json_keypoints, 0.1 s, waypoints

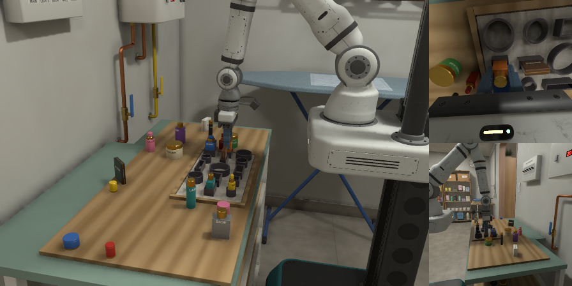R 425 -27 65, 0 0 -100, 1 100 0, 24. Base. Camera 237 1168 544, 18 -91 -37, -98 -20 2
{"arm": {"points": [425.2, -27.4, 185.4, 424.5, -49.1, 65.3, 424.9, -4.9, 65.4]}, "base": [0.0, 0.0, 0.000]}

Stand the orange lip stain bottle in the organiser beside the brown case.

{"arm": {"points": [424.7, -27.4, 186.9, 424.1, -53.6, 66.9, 424.6, -0.4, 67.0]}, "base": [-0.6, -0.1, 0.001]}
